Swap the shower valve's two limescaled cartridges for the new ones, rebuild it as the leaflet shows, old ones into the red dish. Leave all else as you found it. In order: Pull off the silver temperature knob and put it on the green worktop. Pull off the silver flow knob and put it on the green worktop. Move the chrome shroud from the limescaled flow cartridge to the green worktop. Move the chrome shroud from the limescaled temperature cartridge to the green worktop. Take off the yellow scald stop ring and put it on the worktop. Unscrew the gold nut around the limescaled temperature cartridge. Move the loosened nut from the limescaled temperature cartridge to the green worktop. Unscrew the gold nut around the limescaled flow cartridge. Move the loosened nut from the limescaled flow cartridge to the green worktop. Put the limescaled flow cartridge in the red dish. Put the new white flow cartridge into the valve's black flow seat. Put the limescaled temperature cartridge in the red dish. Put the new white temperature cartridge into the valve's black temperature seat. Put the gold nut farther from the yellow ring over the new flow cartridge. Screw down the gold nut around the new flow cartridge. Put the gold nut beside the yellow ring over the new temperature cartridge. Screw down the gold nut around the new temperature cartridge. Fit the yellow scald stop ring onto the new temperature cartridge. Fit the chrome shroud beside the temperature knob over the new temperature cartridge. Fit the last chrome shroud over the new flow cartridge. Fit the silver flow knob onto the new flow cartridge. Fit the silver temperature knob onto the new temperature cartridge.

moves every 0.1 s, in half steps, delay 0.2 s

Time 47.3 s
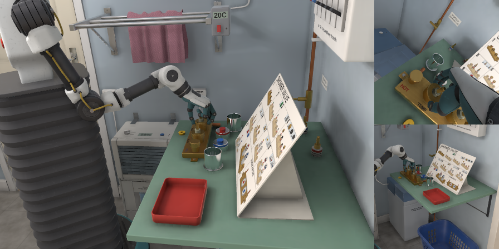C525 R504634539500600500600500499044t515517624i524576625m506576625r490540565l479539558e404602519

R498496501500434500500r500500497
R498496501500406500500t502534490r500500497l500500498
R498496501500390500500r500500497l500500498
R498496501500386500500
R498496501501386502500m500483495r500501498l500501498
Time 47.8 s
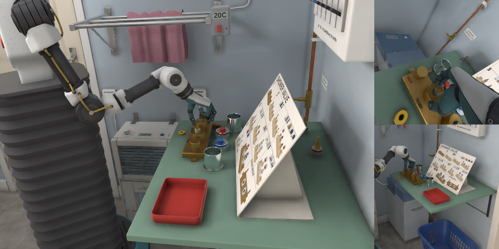C525 R504634539500600500592500540042t515518624i524575625m505575625r490540560l479539555e407602510

R498496501501386502500
R498496501503386501500
R498496501503386501500r499501499l500501499
R499496503501390502500
R499496503500396500500
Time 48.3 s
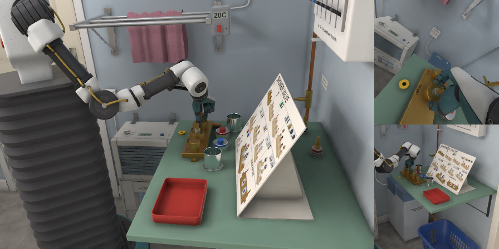C525 R504634539500600499517501599042t515517624i524575625m505575625r491541558l479540552e425593499

R499496503500414500500t501534490i498482496r500501499l500501499
R498496501500432500500
R498496501498444501500
R498496501498448501500
R496496502498456501500
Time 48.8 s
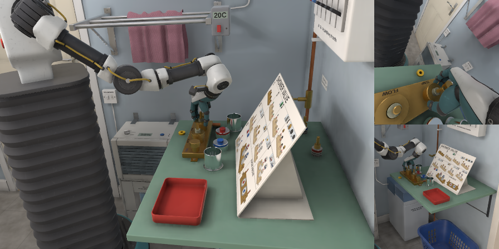C525 R504634539500600500440500580042t516518624i524575625m505575625r490542556l478542551e444577513

R496496502500472500500t499534490r500501500
hold
hold
Rt499531491i498484496m501485495
R497496504497504499500t500514498i499493499m500493498
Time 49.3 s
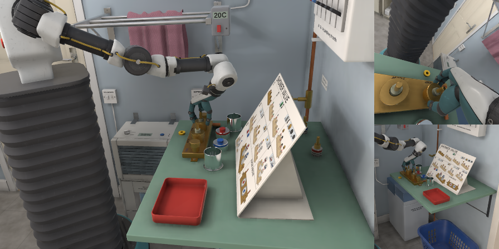C525 R504634539500600501419499559042t516518624i524575625m505575625r490543556l478542551e451565521

R499496503497518499500t501500500i500501500m499500500
R497496504500534500500t501497500i500502500m499502500
R498498501500554500500t500496500i500504500m500504500
R496498500500568500500t500494500i499506500m501506500r500499502l500499501
R496498500500578500500t499496500m501504500r500498506l501498505
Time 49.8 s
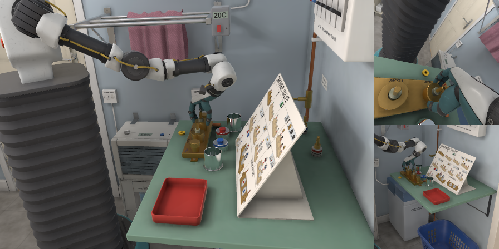C525 R504634539500600500426500568047t516516624i524578625m505577625r490543556l478542551e448570518

R494496501500592500500t499499500i500501500r500499504l500498504
R496496500500606500500r500497504l501498504
R494498501502614499500t500501500r500498504l500499504
R496498502502616499500
R497498504502616499500l500500503
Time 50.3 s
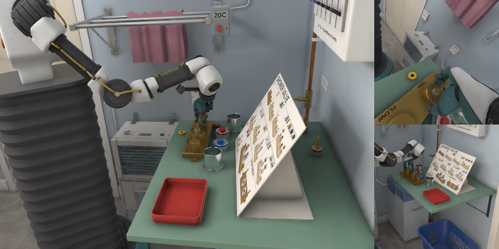C525 R504634539500600499491501600055t515511624i524582625m506582625r490541561l478540555e432589502

R499498503500616500500r500501502
R499498503499618498500
R498498501499618498500
R498498501497616499500
R498498501497616499500
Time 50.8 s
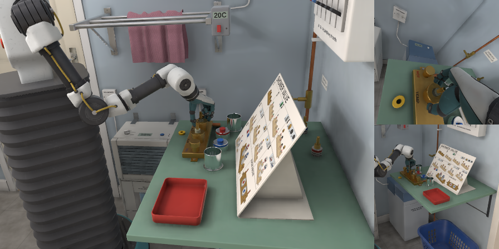C525 R504634539499600501579500561055t515512624i524582625m506582625r490540566l478539559e410601504

R499498503496614500500
R499498503496614502500
R499498503496616502500
R499498503496616500500
R499496503496616500500
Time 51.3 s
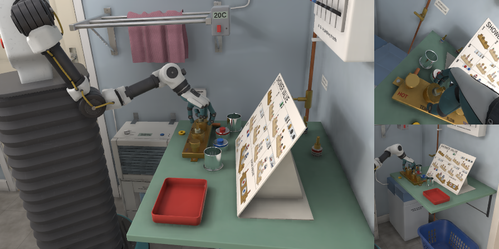C525 R503634539499600502594501465055t515512624i524582625m506582625r490540566l478539559e405601526

R499496503498616501500
R498496501498616501500
R498494501496614502500
R497492499496602502500
R497492499499590503500
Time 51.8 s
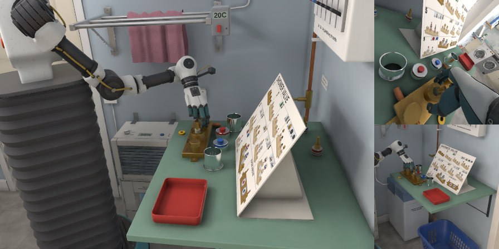C525 R504634539501600502520502402055t515512624i524582625m506582625r490540566l478539559e422588538

R496494500499574503500
R496492500499546503500
hold
hold
hold
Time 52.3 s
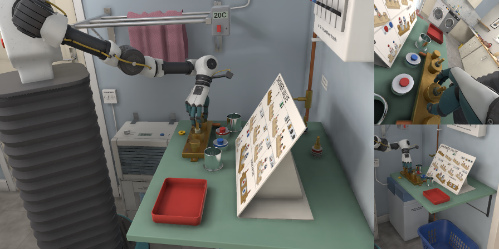C525 R504634539500600500451500413055t515512624i524582625m506582625r490540566l478539559e441568541

Rt500501500i500499500m500499500
Rt500505500i500495500m500495500
hold
Rt500505500i500495500m500495500
R496494502499496498500t500504500i500499500m500500499
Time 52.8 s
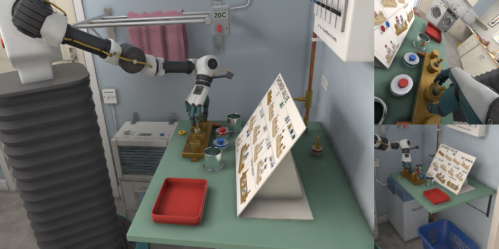C525 R504634539499600500450500413050t515514624i524579625m506579625r490540566l478539559e441567541

R496494502499484498500i499498500m500498500
R496496502500466500500t501511498i499494499m500494498r500500498l501501498
R496496502500438500500t501518497i499490499m500490498r500500497
R496496502500414500500t501519496i499489498m500490497l501500497
R496496502500398500500t500520496i499488498m500488497r500500497l500500498
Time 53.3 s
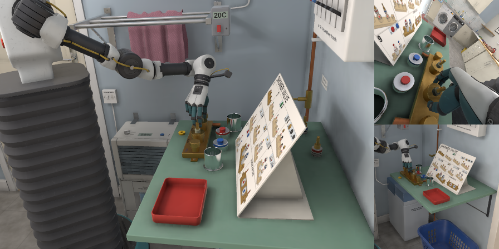C525 R504634539500600500465500406045t516517624i523577625m506577625r490540565l479539558e438572541

R498496501499390498500r500500497l500500498
R496496502499386498500r500500497l500500498
R496496502499384498500m500489498r500500497l501501498
R498498501500384500500
R498498501500384500500r500501497l500501498
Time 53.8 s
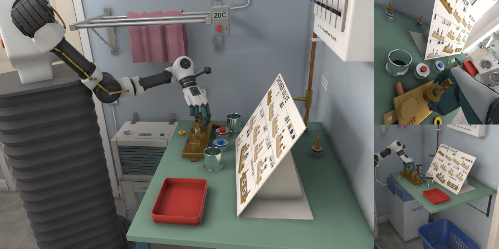C525 R504634539500600500553500415044t516518624i524577625m506577625r490540560l479540555e416592536

R498498501502384499500
R498498501502384499500
R498498501502384499500r499501499l500501498
R498498501502384499500
R499498503502382499500
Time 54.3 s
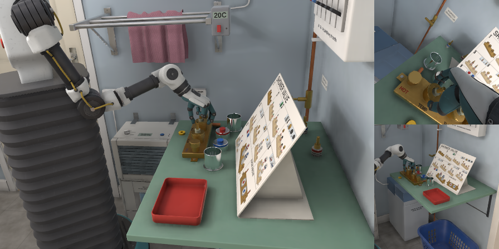C525 R504634539500600499600500500044t516517624i524576625m506576625r490541557l479541552e404602521

R499498503501384502500r500501499
R499498503501384502500
R499498503502382504500
R499498503504384503500
R500498500504386503500
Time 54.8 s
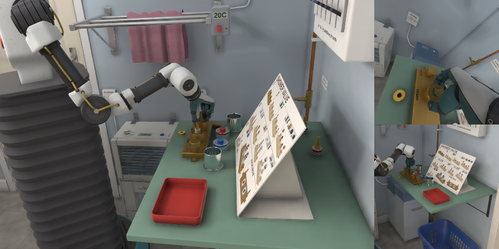C525 R503634539501600498552501585044t515517624i524576625m506576625r490542556l478542551e415599501

R500498500501388502500
R499498503501394502500
R499498503499406503500
R498498501500424504500t498521496i499490499m500491498r500501500
R498498501499440503500
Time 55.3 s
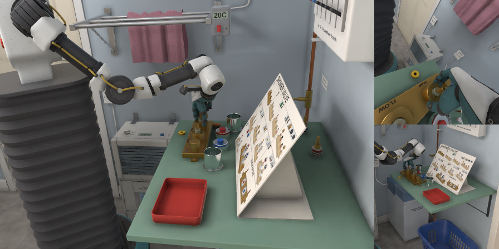C525 R504634539502600500460501592044t516517624i524576625m506576625r490542556l478542551e436585506

R496498502501446502500
R496498502498450501500
R496496502498468501500
R496496502498486501500
hold
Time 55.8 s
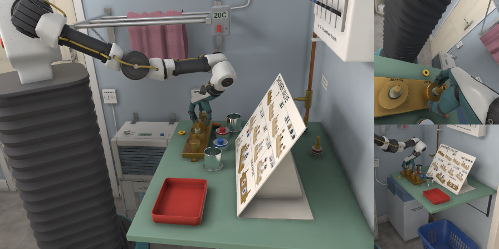C525 R504634539501600500423500564044t516517624i524576626m506576625r490543556l478542551e449568519

hold
hold
R496498502501502502500t499510498i500495499m500495499
R496498502501506502500t501500500i500500501m500499500
R496496502500518500500t500498500i500502500m500502500
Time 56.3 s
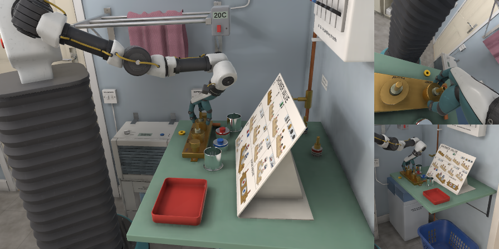C525 R504634539501600500419501558044t516517624i524577626m506576625r490543556l478542551e450565521

R496496502498534501500t500496500i500504500m500504500
R496496500498554501500t499496500i500504499m500504500
R496496500500568500500
R494496501502578499500r500500503l500499501
R496496500502592499500i499500500r500499504l501498505
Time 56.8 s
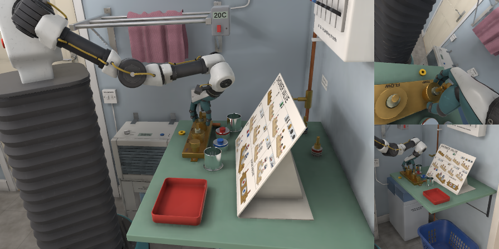C525 R504634539500600499439501579053t516513624i524581625m507581626r490543556l478542551e446574516

R496496502503606501500r500496505l500498504
R496496502503614501500t499500500r500498506l500500504
R496496502500616500500r500500504l500499504
R497498504500616500500r500501503l501499504
R497498504501616497500r500500502
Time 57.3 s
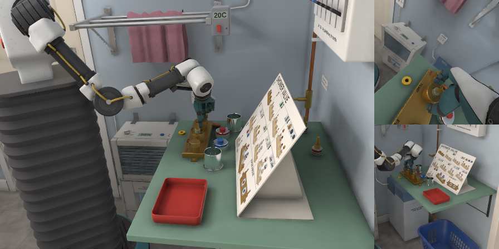C525 R504634539500600499511501599055t516512624i523582625m507582626r490540562l478540555e427592499

R499496503501616497500
R501496502499616498500
R501498502497616499500
R499500503498616501500
R499498503498616501500
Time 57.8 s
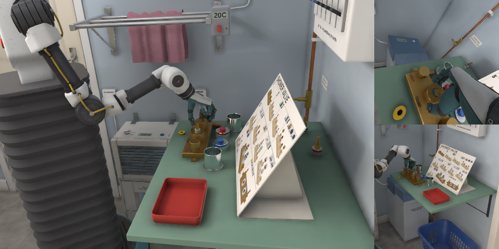C525 R504633539500600501594500534055t515512624i523582625m507582626r490541566l479539559e407602508

R499496503497616499500
R499496503496616500500
R499498503496616502500
R502496504496616502500
R501496502496616502500
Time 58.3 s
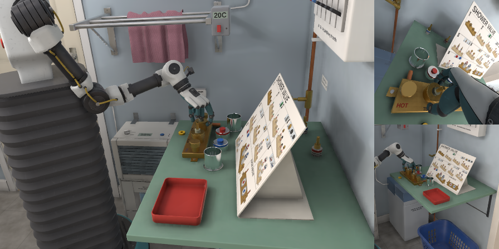C525 R503634539500600501579501439055t515512624i523582625m507582626r490541566l479539559e406599529

R499494503498616501500
R498494501498614501500
R498492501496602502500
R497492499499590503500
R496492500501574502500
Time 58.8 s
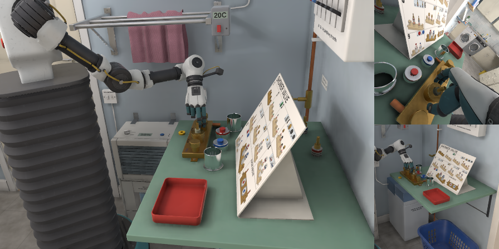C525 R504634539501600501491501400055t515512624i523582625m507582626r490541566l479539559e427584539

R496494500500544500500
R496494500498516501500
hold
hold
R496496502t500502500i500498500m500497500
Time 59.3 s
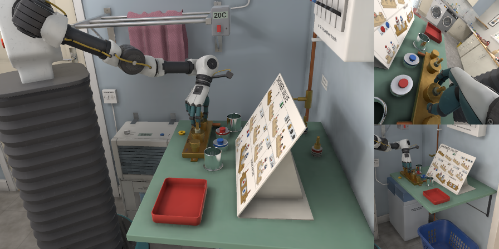C525 R504634539500600500450500413055t515512624i523582625m507582626r490541566l479539559e441568541

Rt500505500i500495500m500495500
Rm500494500
R496496502500496500500t500504500i500495500m500494500
R498496501502484499500t500504500i500501500m500500499
R498496501502466499500i500499500m500497499
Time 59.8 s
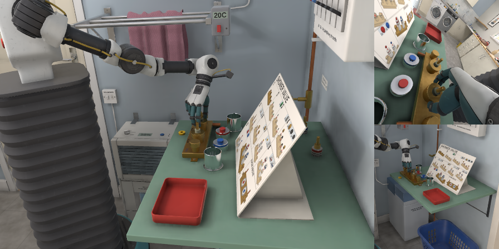C525 R504634539500600500450500413047t515516625i523578625m507578626r490541566l479539559e441568541

R498496501500436500500t501511498i500494499m500494498r500500498l500501499
R496496502500410500500t501517497i499490499m500489498r500500497l500500497
R496496502499394498500t501519496i499490499m500488497l501500497
R496496502499388498500t500519496i499489499m500486497r500500497l501500497
R496496502499384498500m500487497r500500497
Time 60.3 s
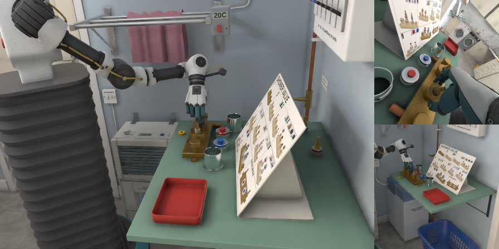C525 R504633539499600501498501400044t516518624i524577625m506577625r490541563l479539557e430581540

R498496501499384498500l500500498
R498498501499384498500t500520496i499490498r500500497l500500498
R498498501500384500500
R498498501500382500500m500488497r500501497l500501498
R498496501502384499500
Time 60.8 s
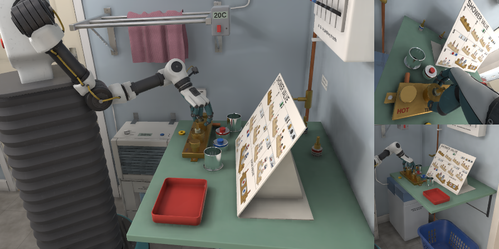C525 R504633539500600500583500445043t515518624i524576625m506576626r491540559l479539554e409598531

R498496501502384499500
R498498501500384500500r499501499l500501499
R499498503500384500500
R499498503502384499500
R498498501503384501500r500501499l500501499
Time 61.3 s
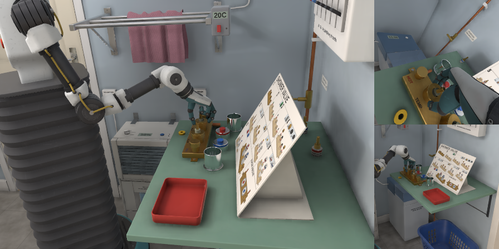C525 R504633539500600499591500542043t515517624i524576625m506576626r490542557l478541552e406602512

R498498501501384502500
R499498503502382504500
R499498503502384504500
R498496501502388504500
R498498501501394502500
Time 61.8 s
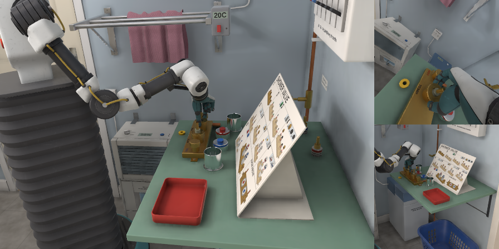C525 R504633539501600499513501599043t516517625i524575625m506575625r490543556l478542551e424594499

R498498501501406502500
R498496501499424503500
R498496501499438503500
R498498501499444503500t498521495m500490497
R496496502498452501500
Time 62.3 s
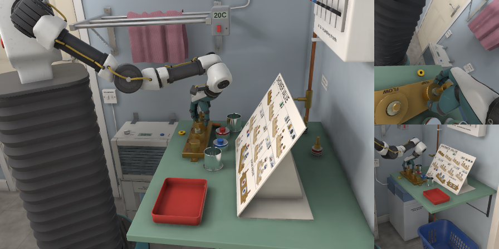C525 R504633539501600500438500578043t517517625i524576625m506576625r490543556l478542551e443577512

R496496502498472501500
hold
Rt497520496m500488497
hold
Rt497516497i498491499m500490498
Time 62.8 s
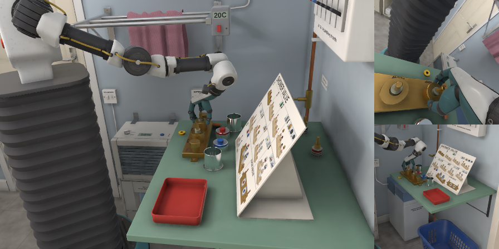C525 R504633539501600500419500559043t517518624i524577625m506577625r490543556l478542551e451565521

Rt499507499i499496500m500496499
R495496503498504501500t501499500i500501500m500501500
R497496504498516501500t501497500i500503500m500503500
R496496502501530502500t500496500i500505500m500504500
R496496500501550502500
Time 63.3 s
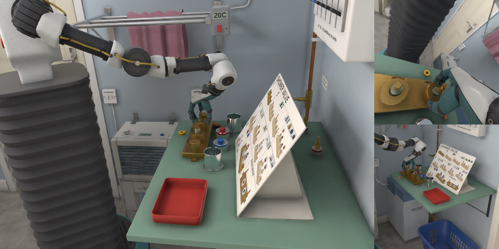C525 R504633539501600500420501560046t517516624i524578625m507578626r490543556l478542551e450566521

R495496498500566500500t500497500i500501500
R493496499500578500500t499498500r500497503l500499501
R496496500500592500500r500498506l501498505
R496496502500606500500t499500500r500499505l500498504
R496496502502614499500t499500500r500500503l501498506
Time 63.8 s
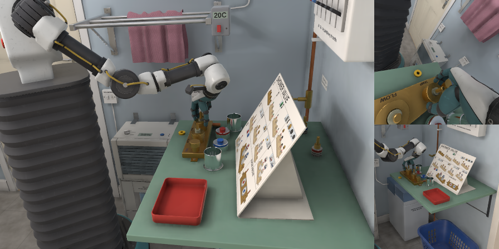C525 R504633539500600499461501592054t517512624i524581625m507581625r490541557l478541551e440581509

R496496502502616499500i499500500r500500502
R498496501502616499500r500500502l501500504
R499496503501616497500r500500502l500500502
R499498503499616498500r500500502
R499498503497616499500r500500502
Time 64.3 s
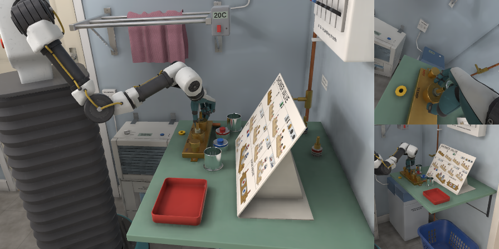C525 R503633539499600500556500583054t516512624i523581625m507581625r490540563l479539559e419597498

R501498502497616499500r500500502
R501498502497616499500
R499498503497616499500
R499496503497616499500
R499496503496616500500
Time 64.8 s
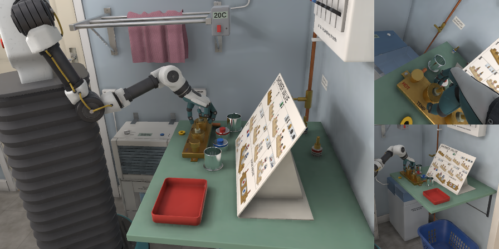C525 R503633539500600501600501497054t515512624i523581625m507581625r490540566l478539559e404602517

R499496503496616502500
R499496503496616502500
R501496502496616502500
R501494502496616502500
R498492501498614501500
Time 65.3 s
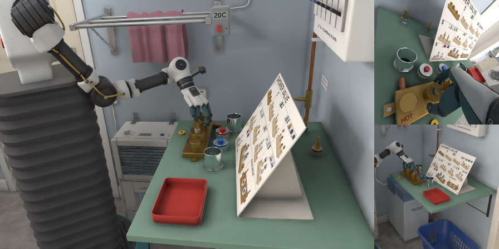C525 R503634539500600501550501413054t515512624i523581625m507581625r490540566l478539559e413595534

R498492501498606501500
R498492501499594503500
R496492502499578503500
R496492500498546501500
hold
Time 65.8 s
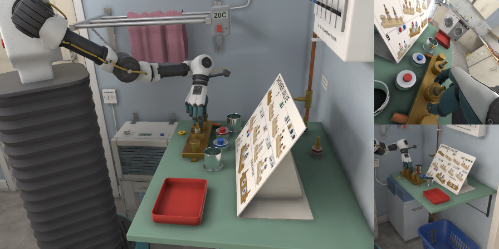C525 R504634539500600500462500407054t515512624i523581625m507581625r490540566l478539559e435575541

hold
hold
hold
Rt500505500i500495500m500495500
hold
Rt500505500i500495500m500495500
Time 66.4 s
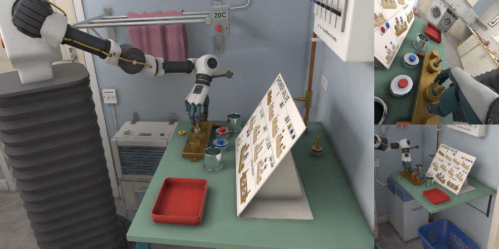C525 R504633539500600500450500413054t515512624i523581625m507581625r490540566l478539559e441568541

R496496502502496499500t499504500i501500500m500500499
R496496502502484499500t500503500i500498500m500498499
R496496502500466500500t500510498i500494499m500494498r500500498l500501498
R498496501500436500500t501518497i499490499m500490498r500500497l501500497
R496496502500412500500t500519496i499489498m500489498r500500497l501501497
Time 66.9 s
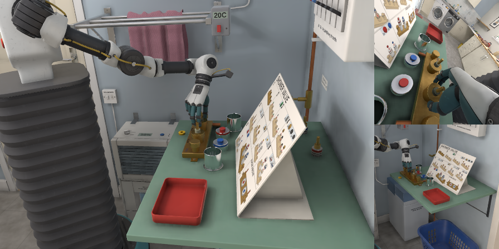C525 R504633539500600501454501411047t516517625i524578626m506579625r490540566l478539559e440570541

R496496502499394498500t501519496i499488498m500488497r500500497l501501497
R496496502499388498500r500500497
R496496502499384498500r500500497l500500498
R498496501499382498500r500500497l500500498
R498496501499384498500
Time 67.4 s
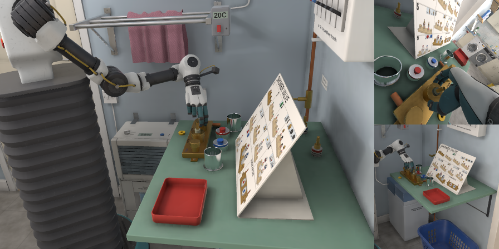C525 R504633539499600501527501404044t516518624i524577625m507577625r490540561l479540555e421589538

R498496501501384497500m499489498r500501497l500501498
R498496501502384499500
R498496501502384499500
R498496501502384499500t500520496r499501499l500501499
R499496503502384499500
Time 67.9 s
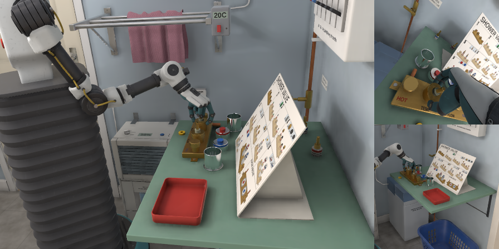C525 R503633539499600500596501472044t516518624i524576625m506577625r490541557l479541552e405601525

R499496503502384499500
R499496503502384499500t499520496r500502499
R499496503503384501500
R499496503501384502500
R499496503501384502500
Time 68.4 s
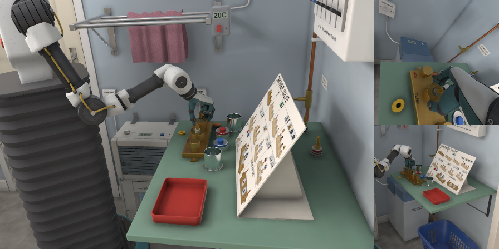C525 R503633539500600499574501567044t516517624i524576625m506576625r490542556l478542551e411601503

R501496502502384504500
R501496502504388503500
R499496503502394504500
R499496503501406502500
R499496503501424502500
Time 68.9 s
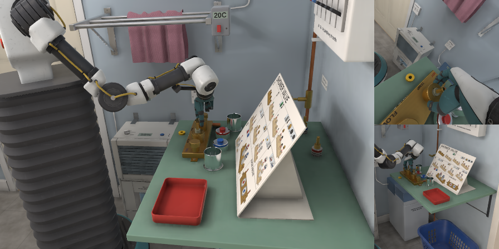C525 R504633539501600499484501599044t516517624i524576625m506576625r490543556l478542551e433588503

R499496503501438502500
R499496503498444501500
R497496504498452501500
hold
R497496504500492500500
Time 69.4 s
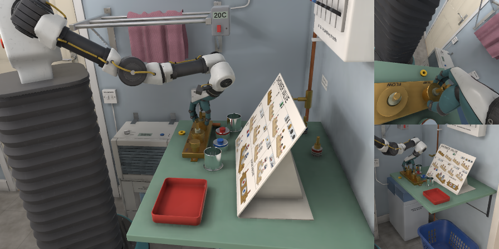C525 R504633539500600500427500568043t517517624i524576625m506576625r490543556l478542551e448571518

R496496502
Rt498521496m501491498
hold
Rt498517497i499492499m500493498
Rt500506499i499497499m499497499
